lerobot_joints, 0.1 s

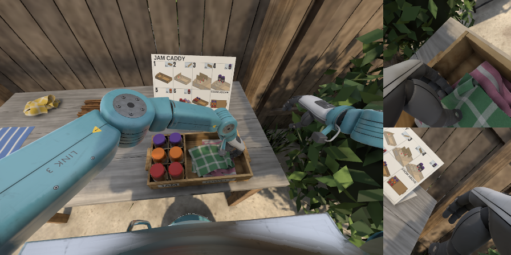R joints 44 100 -62 135 16 -35 81, 430 -384 1022, 34 0 -94, 94 2 34, 50, tips 15 14 124, 21 79 125, 4 79 125. L joints 85 -21 -120 56 -76 41 164, 383 -180 842, -1 25 -97, -1 97 25, 30, tips 15 -25 124, 21 -68 125, 4 -71 125. Torso joints 347. Base. Camera 129 -5 1394, 60 -5 -80, -8 -100 0
{"right_j1.pos": 43.9, "right_j2.pos": 100.2, "right_j3.pos": -61.6, "right_j4.pos": 134.8, "right_j5.pos": 16.0, "right_j6.pos": -35.3, "right_j7.pos": 81.4, "right_grip.pos": 52, "right_thumb_x.pos": 15.1, "right_thumb_y.pos": 14.3, "right_thumb_z.pos": 124.2, "right_index_x.pos": 21.4, "right_index_y.pos": 79.4, "right_index_z.pos": 125.2, "right_middle_x.pos": 3.9, "right_middle_y.pos": 79.1, "right_middle_z.pos": 125.1, "left_j1.pos": 85.0, "left_j2.pos": -21.1, "left_j3.pos": -120.4, "left_j4.pos": 56.1, "left_j5.pos": -76.3, "left_j6.pos": 40.7, "left_j7.pos": 164.5, "left_grip.pos": 31, "left_thumb_x.pos": 15.3, "left_thumb_y.pos": -25.0, "left_thumb_z.pos": 124.3, "left_index_x.pos": 21.1, "left_index_y.pos": -68.4, "left_index_z.pos": 125.4, "left_middle_x.pos": 4.2, "left_middle_y.pos": -70.7, "left_middle_z.pos": 125.0, "t1.pos": 346.7, "forward.pos": 0.0, "left.pos": 0.0, "turn_left.pos": 0.0}

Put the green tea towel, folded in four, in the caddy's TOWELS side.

{"right_j1.pos": 43.9, "right_j2.pos": 100.3, "right_j3.pos": -61.8, "right_j4.pos": 134.8, "right_j5.pos": 15.7, "right_j6.pos": -35.1, "right_j7.pos": 81.6, "right_grip.pos": 52, "right_thumb_x.pos": 15.1, "right_thumb_y.pos": 14.2, "right_thumb_z.pos": 124.2, "right_index_x.pos": 21.3, "right_index_y.pos": 79.4, "right_index_z.pos": 125.2, "right_middle_x.pos": 3.9, "right_middle_y.pos": 79.1, "right_middle_z.pos": 125.0, "left_j1.pos": 85.8, "left_j2.pos": -20.1, "left_j3.pos": -118.5, "left_j4.pos": 58.6, "left_j5.pos": -78.8, "left_j6.pos": 40.3, "left_j7.pos": 166.6, "left_grip.pos": 34, "left_thumb_x.pos": 15.3, "left_thumb_y.pos": -25.1, "left_thumb_z.pos": 124.3, "left_index_x.pos": 21.0, "left_index_y.pos": -68.6, "left_index_z.pos": 125.4, "left_middle_x.pos": 3.7, "left_middle_y.pos": -77.2, "left_middle_z.pos": 125.5, "t1.pos": 347.1, "forward.pos": 0.0, "left.pos": 0.1, "turn_left.pos": 0.0}
